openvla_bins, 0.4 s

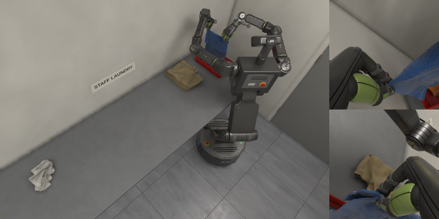R 533 -592 1947, -11 54 84, -75 50 -42, 3, tips 12 34 125, 20 50 125, 6 53 126, -13 49 123, -28 49 109. L 391 -724 2032, -11 52 85, -71 55 -43, 0, tips 17 -36 125, 22 -51 126, 5 -51 126, -13 -47 122, -28 -49 109. Base. Camera 1599, 5 -59 -81

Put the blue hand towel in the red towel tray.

125 129 127 128 128 128 0 128 128 128 128 128 128 128 128 128 128 128 128 128 128 128 125 129 127 128 128 128 0 128 128 128 128 128 128 128 128 128 128 128 128 128 128 128 128 128 128
